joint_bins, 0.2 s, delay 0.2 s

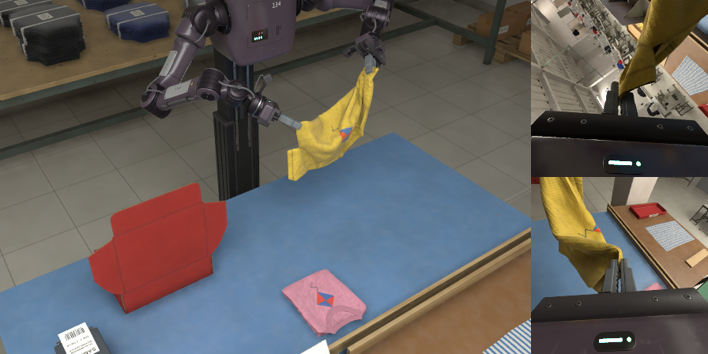R joints 15 45 0 116 -66 -8 39, 538 -162 442, 56 68 -47, 83 -47 31, 4. L joints 43 71 -41 129 -24 -13 -44, 547 107 546, 73 -64 -24, 26 59 -76, 3. Torso joints 930. Base. Camera 1726 -1052 1350, -67 44 -60, 55 83 -1

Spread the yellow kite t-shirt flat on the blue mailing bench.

128 128 128 129 128 127 128 9 128 127 128 128 127 127 128 13 128 128 128 128
